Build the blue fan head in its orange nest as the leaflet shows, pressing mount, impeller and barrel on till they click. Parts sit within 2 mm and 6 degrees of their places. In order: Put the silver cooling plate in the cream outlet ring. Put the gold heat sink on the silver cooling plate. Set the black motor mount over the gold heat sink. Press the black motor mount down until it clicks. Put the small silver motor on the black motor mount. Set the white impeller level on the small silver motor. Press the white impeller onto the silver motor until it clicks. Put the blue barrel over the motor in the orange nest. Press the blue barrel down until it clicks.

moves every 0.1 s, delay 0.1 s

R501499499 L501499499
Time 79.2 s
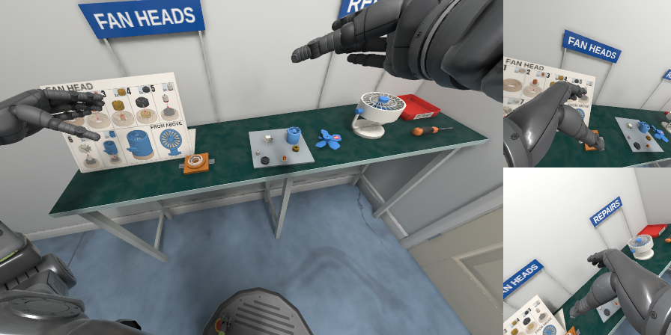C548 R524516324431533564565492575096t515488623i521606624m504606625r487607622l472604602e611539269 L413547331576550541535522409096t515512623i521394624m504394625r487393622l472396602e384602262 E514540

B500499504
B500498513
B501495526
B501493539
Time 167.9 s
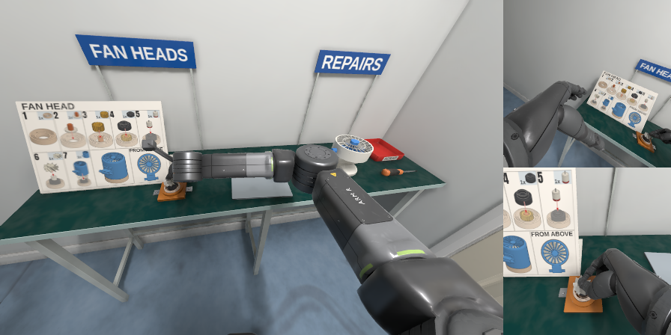C539 R436604358440580506510500600000t522542622i517553624m507544564r490541557l478541552e541564330 L368550254534550580584522450096t515512623i521394624m504394625r487393622l472396602e388606182 E475532

R500509496t494500500i500498499m500500502r500500501l500500501
R500490496t493483502i498516502m500499505r500499504l501498503
R505484499t493469502i497530502m500500507r500499508l500499505
R514484504t496468501i498531501m499499508r500499507l500499503
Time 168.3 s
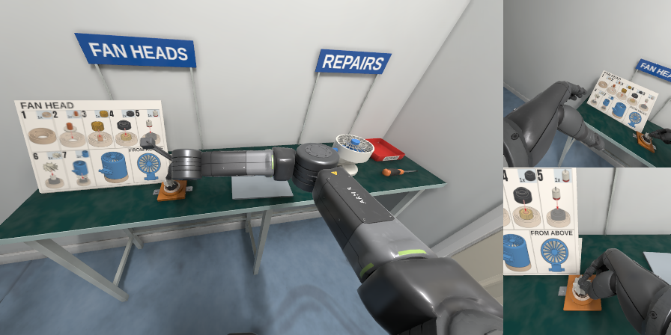C540 R437602356443582504510502600004t518534624i516561625m507544566r490541559l478540553e542561329 L368550253534550580584522450096t515512623i521394624m504394625r487393622l472396602e389606181 E475532

R528492507l500500502
R538496510500500501500m500499504r500500502l500500502
R546499513t500497500i500502500m500500502
R551500515500500501500
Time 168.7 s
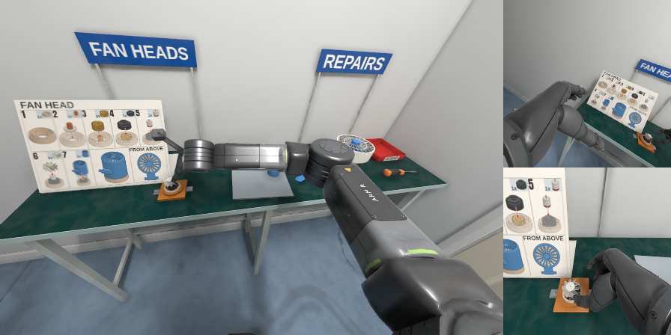C539 R449599360442582504510502599042t515508624i515586625m506543574r490540565l478540557e556560330 L369550253534550580584522450096t515512623i521394624m504394625r487393622l472396602e389606181 E475532

R553500515500500502500l501500501
R554500515l501500501
R555500515501500502500
R554499515l500500501
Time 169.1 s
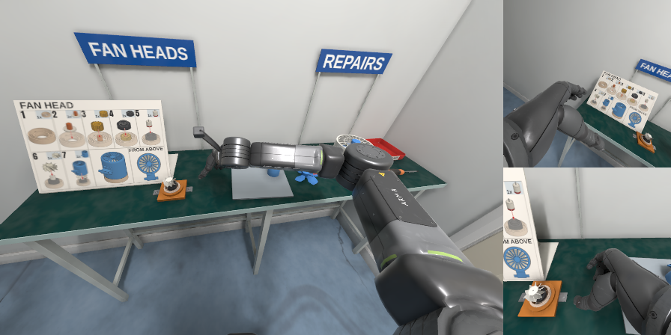C540 R468599366441581504510502599043t515507624i515586625m506544574r490540566l478540558e572560327 L368550253534550580584522450096t515512623i521394624m504394625r487393622l472396602e389606181 E475532

R555500516501500502500l500499501
R554500515e544496479
R554500515501500502500e542495477
R555499516501500502500
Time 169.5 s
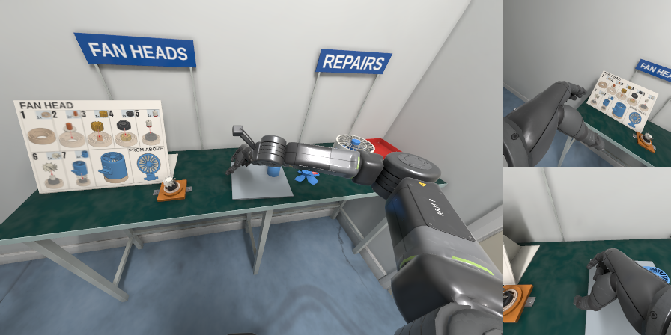C540 R492599373439579505510501600043t515507624i515586625m506544574r490540566l478539559e596559317 L368550253534550580584522450096t515512623i521394624m504394625r487393622l472396602e389606181 E475532

R554500516500500502500
R555499516500500502500
R554500515
R552500515501500501500
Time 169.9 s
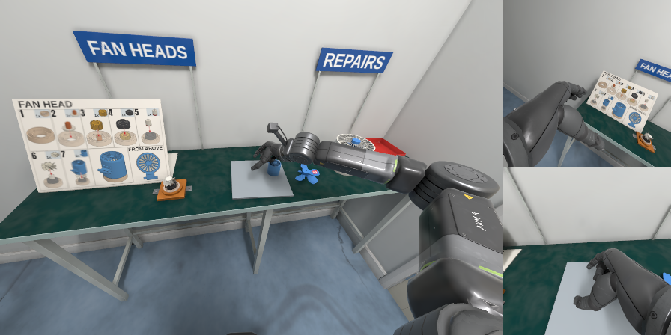C540 R512598379437577506510501600043t515507624i515586625m506544574r490540566l478539559e607559308 L368549253534550580584522450096t515512623i521394624m504394625r487393622l472396602e388605181 E475532

R547500514
R540499512
R530499508
R521500506
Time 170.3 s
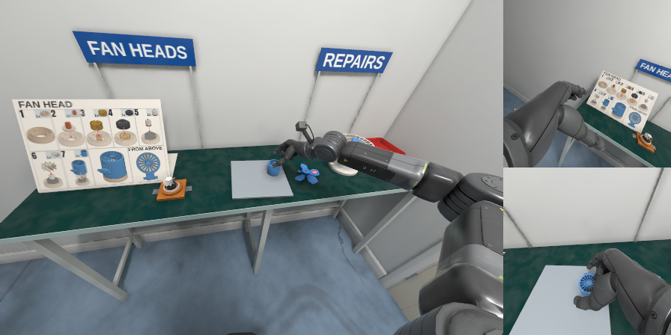C540 R531598384436576506510500600043t515507624i515586625m506544574r490540566l478539559e615558300 L368549253534550580584522450096t515512623i521394624m504394625r487393622l472396602e388605181 E475532

R511500503
R504500501
hold
hold
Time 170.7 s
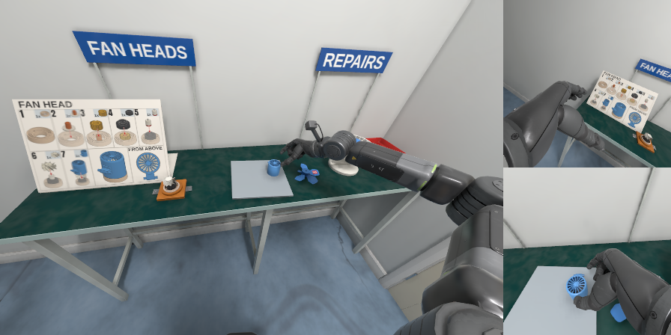C540 R537598386436576506510500600043t515507624i515586625m506544574r490540566l478539559e617558298 L368549253534550580584522450096t515512623i521394624m504394625r487393622l472396602e388605181 E475532

hold
hold
R499499500
R498500500
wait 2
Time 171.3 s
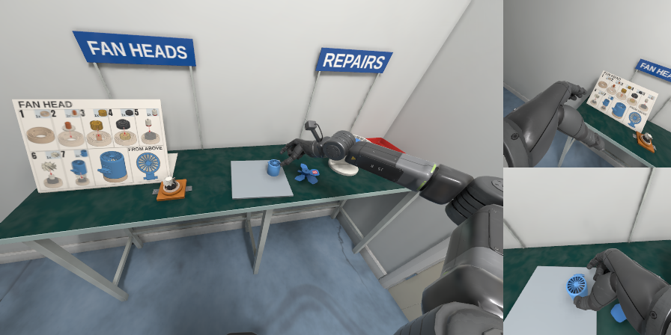C540 R537598386436577506510500600043t515507624i515586625m506544574r490540566l478539559e616558298 L368549253534550580584522450096t515512623i521394624m504394625r487393622l472396602e388605181 E475532

hold
R494504500
R489509500
R486514500
R487515501e493501508
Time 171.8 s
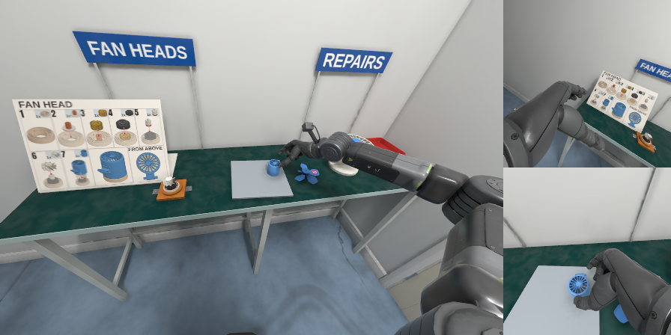C540 R535600386436577506510500600043t515507624i515586625m506544574r490540566l478539559e615558300 L368549253534550580584522450096t515512623i521394624m504394625r487393622l472396602e388605181 E475532

R491514501500500501500e494500507
R496510500
R500506499
hold
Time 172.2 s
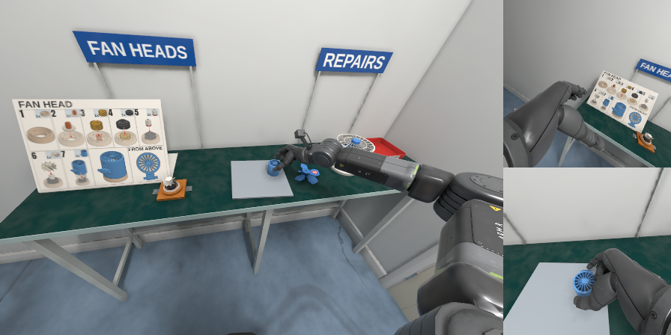C540 R531606387435576506510500600043t515507624i515586625m506544574r490540566l478539559e613559302 L368549253534550579584522450096t515512623i521394624m504394625r487393622l472396602e388605181 E475532

hold
hold
Rt500505500i500495500
R501499500
Rt500505500i500495500
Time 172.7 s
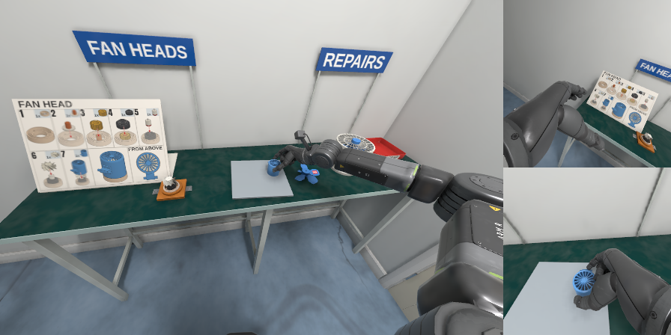C540 R531607386435576506510500600039t515509624i515584625m506544574r490540566l478539559e613559302 L368549253534550580584522450096t515512623i521394624m504394625r487393622l472396602e388605181 E475532

Rt499504500i500495500
Ri500495500
Rt500503500i500495500
Rt501500500i500499500
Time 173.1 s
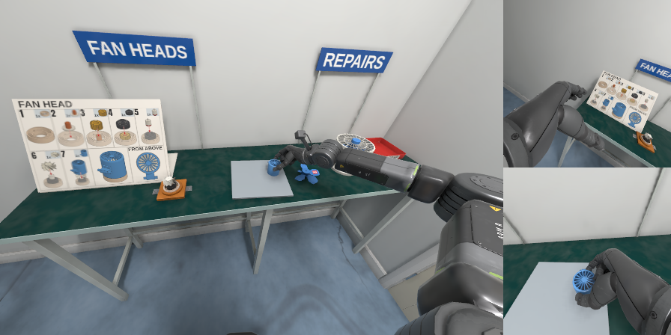C540 R531607387435576506510500600033t515513624i515579625m506544574r490540566l478539559e613559302 L368549253534550580584522450096t515512623i521394624m504394625r487393622l472396602e388605181 E475532

Rt501508499i501492499m500500499r500500499l501500499
Rt501517498i502484498m500500497r500500497l501500497
Rt501522497i502479496
R498496499m500500497r500500497l501500497
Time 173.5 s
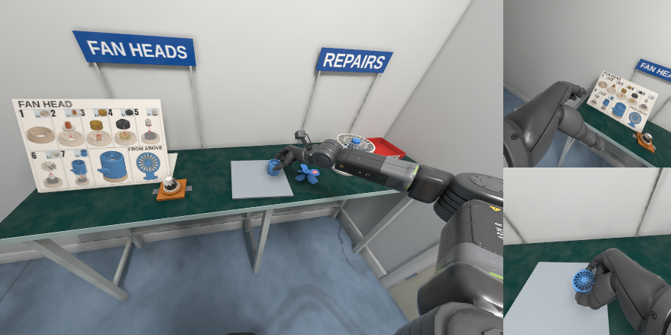C540 R531607387435576506510500600030t515515624i515577625m506544572r490540563l479539557e613559302 L368549253534550580584522450096t515512623i521394624m504394625r487393622l472396602e388605181 E475532

R493490497t501523496i502477495m500500497r500500497l501501498
R483486494m500500497l501501498
R471487490m500500497r500500497l500500498
R459489487500501500500
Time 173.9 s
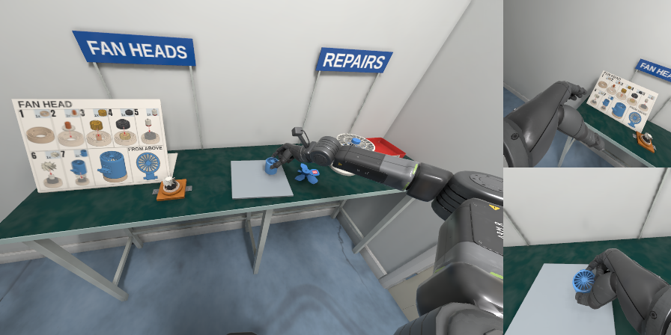C540 R524602384435576506510500600030t515515624i514576625m506544568r490540560l479540554e612559304 L368549253534550580584522450096t515512623i521394624m504394625r487393622l472396602e388605181 E475532

R452491485500502500500m500500497r500501497l500500498
R449491483500503500500
R447490482500503500500m500500497l500501498
R447490483500503500500
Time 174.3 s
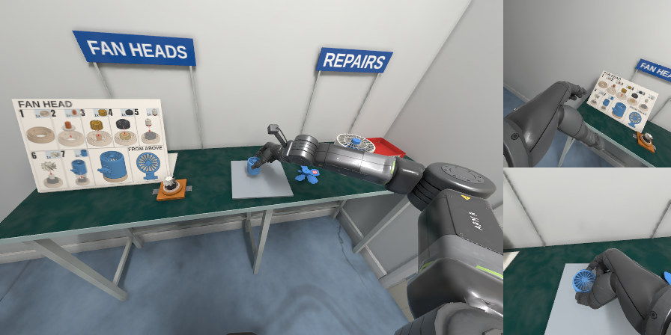C540 R507599379436576508513500599030t515515624i514576625m506544565r490540558l479540552e605559310 L368549253534550580584522450096t515512623i521394624m504394625r487393622l472396602e388605181 E475532

R447490483500504500500t500523495m500501498r500501499l500501499e462499525
R448490482500504500500e458497524
R448490482500504500500
R448492482500504500500r499501499l500501500
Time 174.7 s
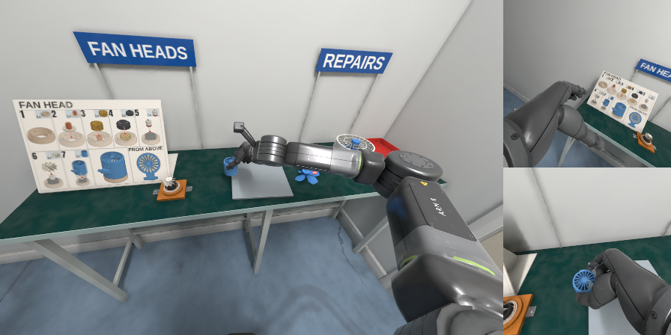C540 R485596372436576512518500598030t514515624i514577625m506545563r490541557l478541551e590560320 L368550253534550580584522450096t515512623i521394624m504394625r487393622l472396602e389606181 E475532

R448490483500504500500
R449490483500503500500
R449490483500503500500
R448490482500503500500
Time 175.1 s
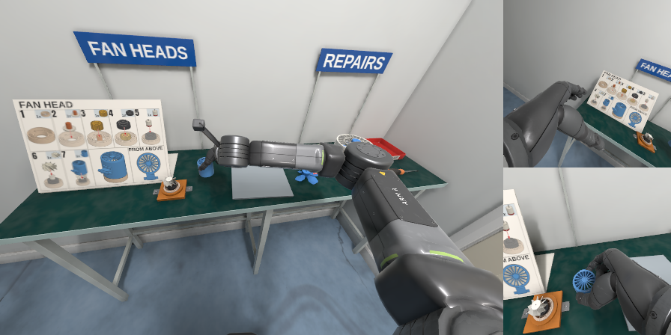C540 R463592365437576515523500597030t514515624i514577625m506545563r490542556l478542551e569560328 L368550253534550580584522450096t515512623i521394624m504394625r487393622l472396602e389606181 E475532

R449490483500503500500
R453492484e449493499
R461496486501501501500
R472501490
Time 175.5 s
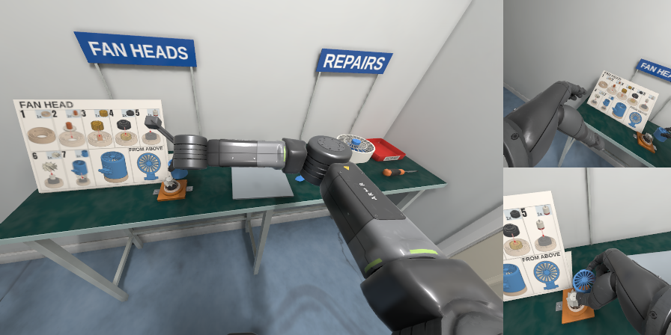C540 R442589358438577517526500596030t514515624i514577625m506545563r490542556l478542551e547558329 L369550253534550580584522450096t515512623i521394624m504394625r487393622l472396602e389606181 E475532

R485509494500500500500
R495509498
hold
hold
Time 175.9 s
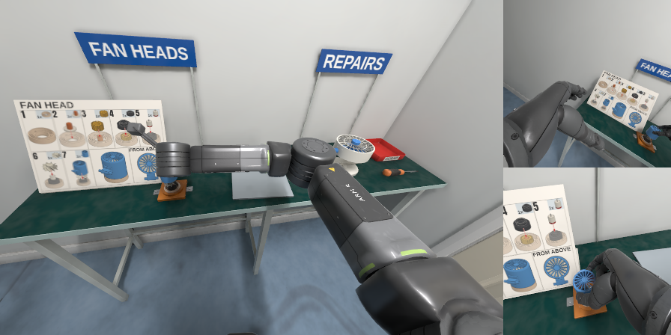C540 R436593356438576517527500596030t514515624i514577625m506545563r490542556l478542551e538559328 L369550253534550580584522450096t515512623i521394624m504394625r487393622l472396602e389606181 E475532

hold
hold
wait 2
R503498500
hold
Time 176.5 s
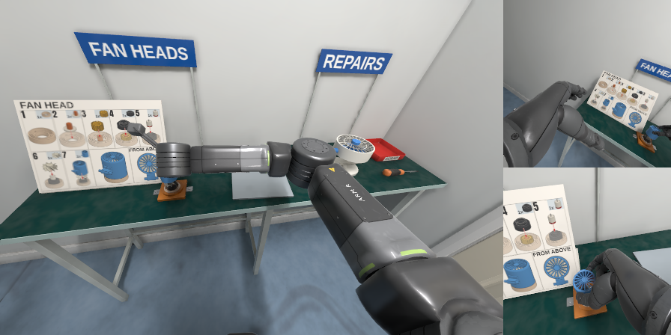C540 R436592356438576517527500596030t514515624i514577625m506545563r490542556l478542551e538559328 L369550253534550580584522450096t515512623i521394624m504394625r487393622l472396602e389606181 E475532

hold
hold
R500499499
R499500498
R500502499
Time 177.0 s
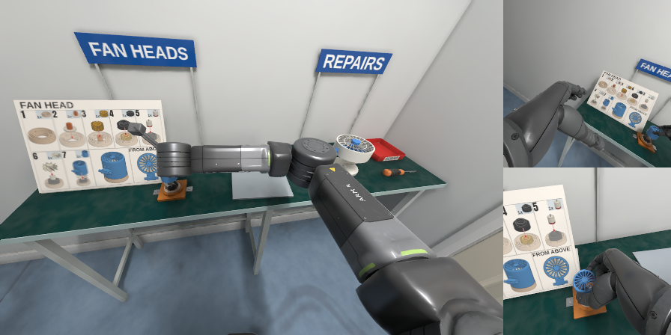C540 R436592356438576517527500596030t514515624i514577625m506545563r490542556l478542551e538559328 L369550253534550580584522450096t515512623i521394624m504394625r487393622l472396602e389606181 E475532

R501505499
R502507500
R502509500
R501510500
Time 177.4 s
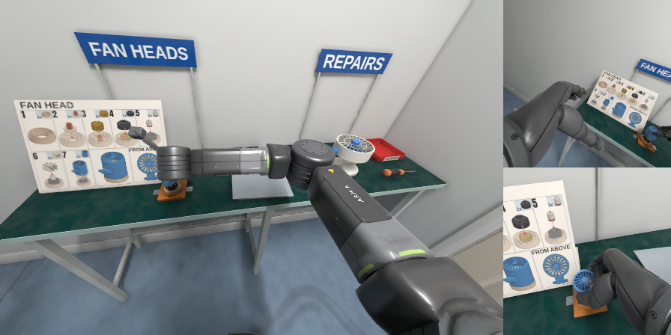C540 R436595356438576517527500596030t514515624i514577625m506545563r490542556l478542551e538560328 L369550253534550580584522450096t515512623i521394624m504394625r487393622l472396602e389606181 E475532

R501511499
R501510499
R501509499
R501508500
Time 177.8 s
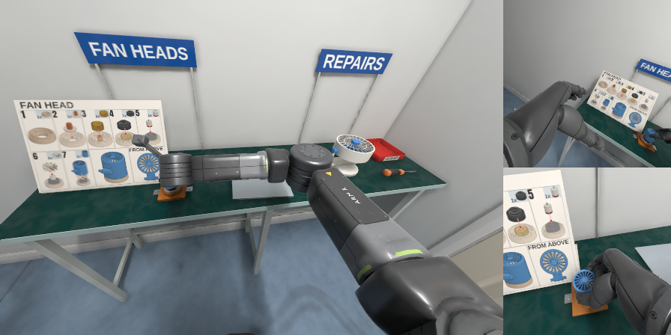C540 R436600356438576517527500596030t514515624i514577625m506545563r490542556l478542551e538563328 L369550253534550580584522450096t515512623i521394624m504394625r487393622l472396602e389606181 E475532

R501507500
R502505500
R502503500
hold
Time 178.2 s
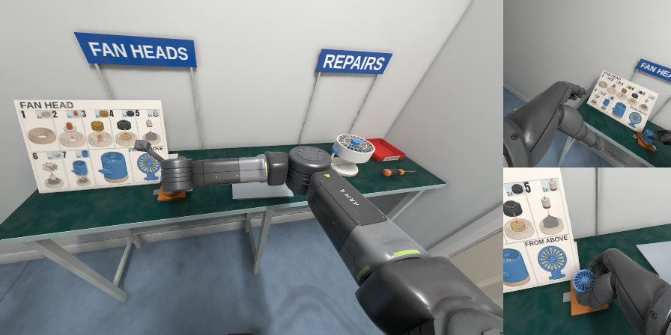C540 R436603356438576517527500596030t514515624i514577625m506545563r490542556l478542551e538565328 L369550253534550580584522450096t515512623i521394624m504394625r487393622l472396602e389606181 E475532

R501501499
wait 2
R501500500t501517497i502483497r500501500
R501499500t500506499i501494499
Rt500499500i500501500r500499500
Rt500499500i500501500r500499500
Rt500499500i500502500
R501498499t500498500i500502500
R501494499t500495500i500506500m500500502r500500501l500499501
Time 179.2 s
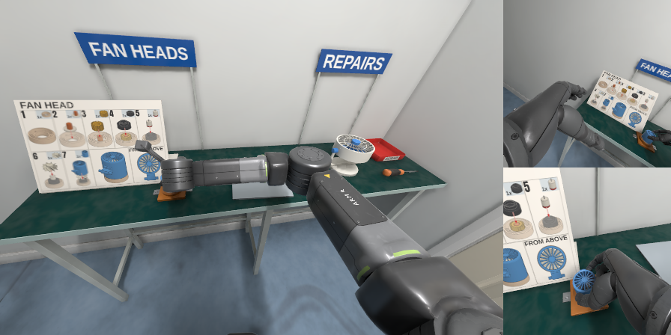C540 R436603356438576517527500596034t514513624i514579625m506545563r490542556l478542551e538565328 L369550253534550580584522450096t515512623i521394624m504394625r487393622l472396602e389606181 E475532

R501490499i500505500m500499505r500499504l500500503
R501487500t500498500m500500506l500499504
R501486500t501500500m500500506r500499507
R501490500m500500506l501497504
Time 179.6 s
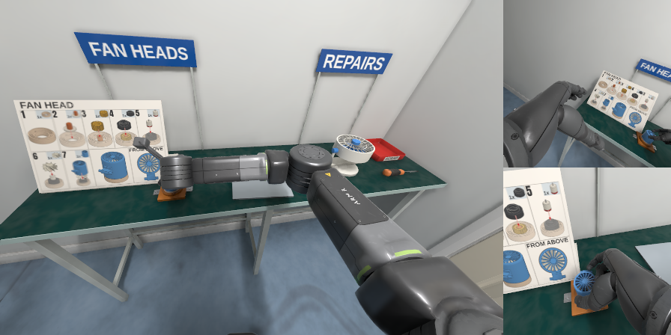C540 R436600356438576517527500596040t514509624i514584625m506544568r490541560l478541554e538563328 L369550253534550580584522450096t515512623i521394624m504394625r487393622l472396602e389606181 E475532

Rr500500504l501498503
Rr500500502l501499503
Rm500500501
Rt500503500i501497500r500500501l500500502
Rt500509500i501491500
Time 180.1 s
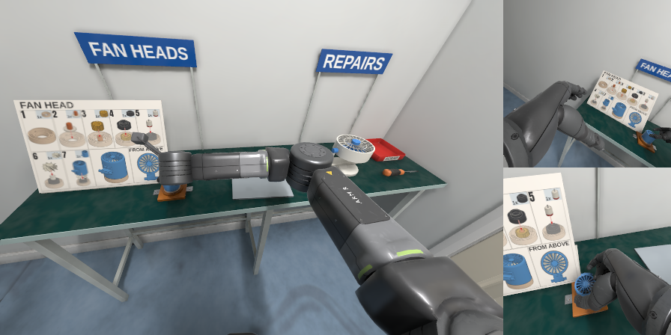C540 R436598356438576517527500596040t515509624i514584625m506544573r490540566l479539559e538562328 L369550253534550580584522450096t515512623i521394624m504394625r487393622l472396602e389606181 E475532

Rt499512500i500488500
Rt500511500i500488500
Rt500509500i500488500
Rt500508500i500488500
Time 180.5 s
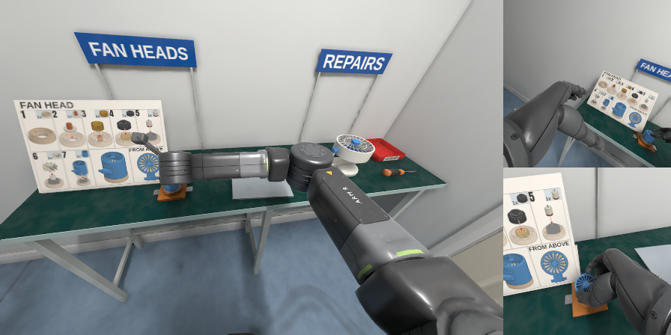C540 R436598356438576517527500596023t515520624i515573625m506544574r490540566l478539560e538562328 L369550253534550580584522450096t515512623i521394624m504394625r487393622l472396602e389606181 E475532

Rt500509500i501488500
Rt500510500i500495500
Rt500502500
Rt501504499i501493498m500500499r500500499l501500499
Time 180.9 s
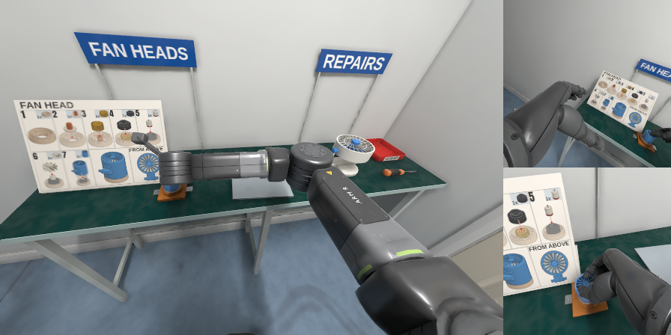C540 R436598356438576517527500596005t515532624i516560625m506544574r490540566l478539560e538562328 L369550253534550580584522450096t515512623i521394624m504394625r487393622l472396602e389606181 E475532

Rt500501500i500498500m500500501r501500500l501500500
Rt500503500r501500500
Rt500499500r500500501
Rt500508497i501492497m500500498r499500499l500501499
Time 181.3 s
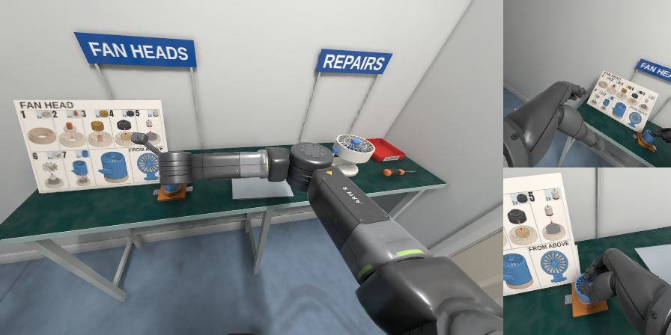C540 R436598356438576517527500596002t515534624i516558625m506544574r491540566l479539560e538562328 L369550253534550580584522450096t515512623i521394624m504394625r487393622l472396602e389606181 E475532

R502499499t500501500i500501500m500499500r499500500l500501500
R503500498t500504499i501496499m500500499r500500499
R504501498t501509498i502491497m500500498r500500497l500500498
R504503499t502517493i503482492m500500497
